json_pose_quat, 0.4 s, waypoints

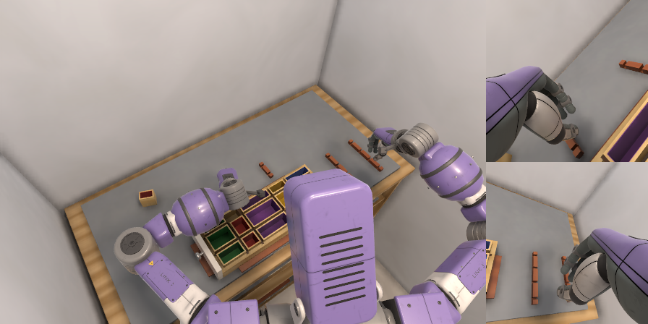R 572 -299 264, 0 0 -100, 100 0 0, 16, tips 14 34 124, 21 67 125, 4 62 125, -10 40 66. L 561 171 133, 12 4 -99, -98 -14 -13, 16, tips 15 -31 124, 24 -63 125, 6 -62 126, -10 -40 66. Base. Camera -24 179 1104, 58 -5 -81, -8 -100 0
{"right": {"position": [0.572, -0.299, 0.264], "rotation": [0.001, 0.706, 0.709, 0.000], "gripper": 0.016, "thumb": [0.014, 0.034, 0.124], "index": [0.021, 0.067, 0.125], "middle": [0.004, 0.062, 0.125], "ring": [-0.010, 0.040, 0.066]}, "left": {"position": [0.561, 0.171, 0.133], "rotation": [0.057, -0.754, 0.653, -0.034], "gripper": 0.016, "thumb": [0.015, -0.031, 0.124], "index": [0.024, -0.063, 0.125], "middle": [0.006, -0.062, 0.126], "ring": [-0.010, -0.040, 0.066]}, "base": [0.000, 0.000, 0.000]}

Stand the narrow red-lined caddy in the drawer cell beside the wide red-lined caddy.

{"right": {"position": [0.572, -0.299, 0.265]}, "left": {"position": [0.589, 0.339, 0.139], "rotation": [0.024, -0.729, 0.684, -0.018], "gripper": 0.017, "thumb": [0.015, -0.031, 0.125], "middle": [0.006, -0.063, 0.126], "ring": [-0.010, -0.040, 0.067]}}
